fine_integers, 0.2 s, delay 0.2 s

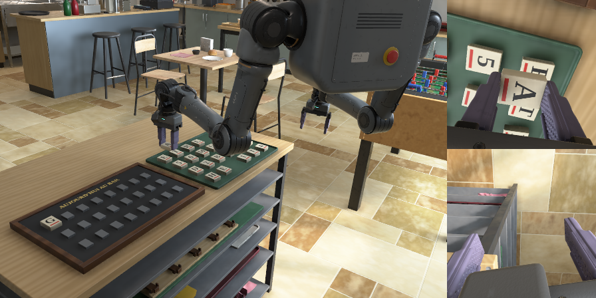R 508 -265 58, 7 0 -100, -67 -74 -5, 94. L 437 406 80, 1 -1 -100, 79 62 0, 46. Base. Camera -928 718 688, 85 -33 -41, -34 -94 5
50833,-26484,5833,-29070,11216,-1061,9400,43672,40560,8028,13693,28169,-95,4573,0,0,0

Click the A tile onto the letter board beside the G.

50855,-26494,5838,-29077,11217,-1073,9400,37129,48514,8037,13843,28166,-6,4237,-3,4,-1
